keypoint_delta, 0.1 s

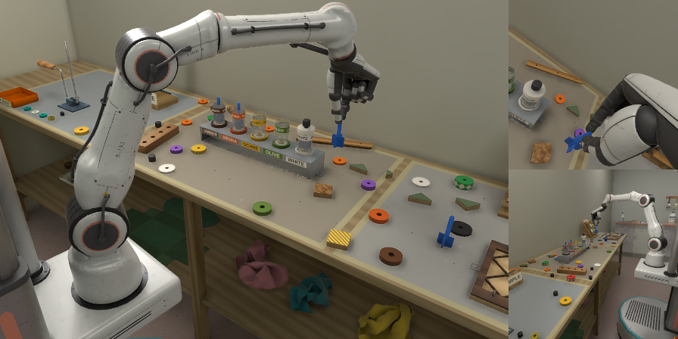R 240 457 1086, 0 100 -1, 60 0 80, 0, tips 21 52 176, 23 79 178, 9 64 90, -14 60 80, -31 59 72. Base. Camera 1518, 0 50 86, 100 -1 0

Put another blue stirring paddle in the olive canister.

R470485543500500501499500502t501511497i502489496m500500500r500500501l501500500 B500500500
